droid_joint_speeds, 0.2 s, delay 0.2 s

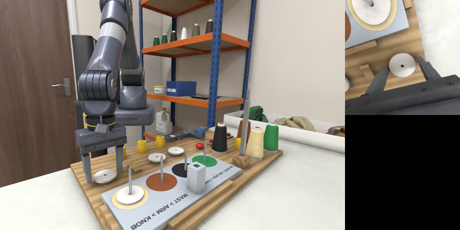R joints 93 58 76 0 46 -37, 28 -513 43, 0 0 -100, -84 -55 0, 69. Torso joints 546. Base. Camera 150 -935 284, 13 97 -21, 99 -13 2

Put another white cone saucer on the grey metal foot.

[0.00, 0.00, -0.01, 0.00, 0.01, 0.00, 0.53, 0.000, 0.000, 0.000, 0.00]
